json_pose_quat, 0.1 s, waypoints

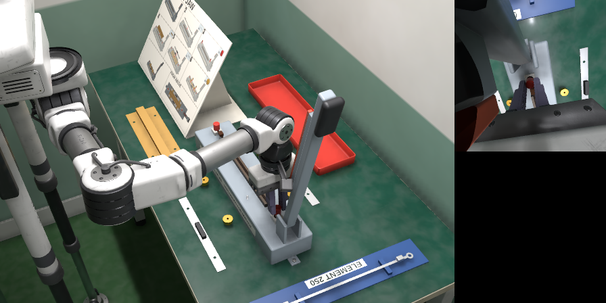R 659 -256 103, 2 -11 -99, -99 -16 0, 16. Base. Camera 359 -1028 1055, 17 71 -69, 96 -27 -3
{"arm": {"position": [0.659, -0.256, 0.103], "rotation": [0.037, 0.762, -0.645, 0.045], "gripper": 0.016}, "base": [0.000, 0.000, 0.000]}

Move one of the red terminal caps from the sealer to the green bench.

{"arm": {"position": [0.659, -0.256, 0.113], "gripper": 0.009}}
